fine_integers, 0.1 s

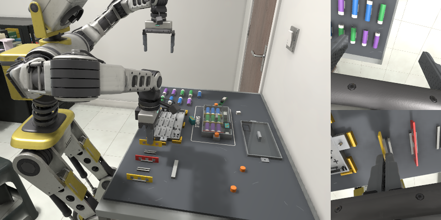R 375 -181 61, 0 0 -100, -17 -98 0, 2. L 391 239 264, 0 0 -100, -99 17 0, 110. Base. Camera 421 -857 516, 0 89 -45, 100 0 1
37476,-18097,6065,31263,-2739,-31,171,39112,23932,26419,-20216,24021,50,11000,0,0,0

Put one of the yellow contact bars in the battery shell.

38299,-15106,8064,31323,-2744,-453,0,39075,23938,26397,-20221,24020,47,11000,-22,1,1
